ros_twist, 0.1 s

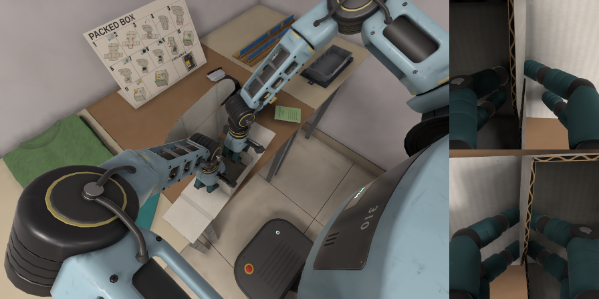R 431 -77 31, 0 5 -100, -11 99 5, 0, tips 19 -10 132, 19 4 126, -19 7 128, -19 -6 128. L 420 43 22, 0 -5 -100, -11 99 -5, 0, tips 18 5 129, 19 -7 126, -19 -27 129, -19 27 129. Base. Camera 209 185 654, 37 -35 -86, -72 -70 -2

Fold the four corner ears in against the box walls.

right_twist: {linear: {x: 0.000, y: 0.000, z: 0.000}, angular: {x: 0.00, y: 0.00, z: 0.00}}
right_gripper: {position: 0.000}
right_thumb: {thumb_x: 0.000, thumb_y: 0.028, thumb_z: -0.007}
right_index: {index_x: 0.000, index_y: 0.000, index_z: 0.000}
right_middle: {middle_x: 0.000, middle_y: 0.000, middle_z: 0.000}
right_ring: {ring_x: 0.000, ring_y: 0.000, ring_z: 0.000}
left_twist: {linear: {x: 0.000, y: 0.000, z: 0.000}, angular: {x: 0.00, y: 0.00, z: 0.00}}
left_gripper: {position: 0.000}
left_thumb: {thumb_x: 0.000, thumb_y: 0.000, thumb_z: 0.000}
left_index: {index_x: 0.000, index_y: 0.000, index_z: 0.000}
left_middle: {middle_x: 0.000, middle_y: 0.000, middle_z: 0.000}
left_ring: {ring_x: 0.000, ring_y: 0.000, ring_z: 0.000}
cmd_vel: {linear: {x: 0.000, y: 0.000}, angular: {z: 0.00}}
